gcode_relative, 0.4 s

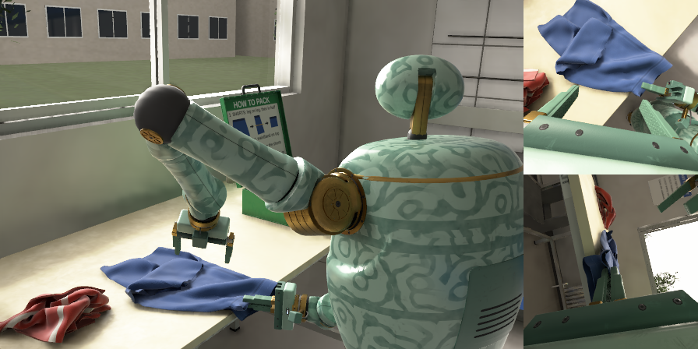R 397 181 21, 68 73 -1, 1 0 100, 3. L 405 304 179, 45 -20 -87, -59 -80 -13, 109. Base. Camera -601 792 684, 81 -52 -27, -53 -85 3

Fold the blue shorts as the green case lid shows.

T1 G91 G1 X13.2 Y-22.8 Z0.4 A-0.2 B-0.3 C-3.6 S0.0
T2 G91 G1 X20.0 Y-23.1 Z0.8 A0.0 B-0.2 C-3.1 S108.8
M100 (base) -3.6 -0.7 3.1
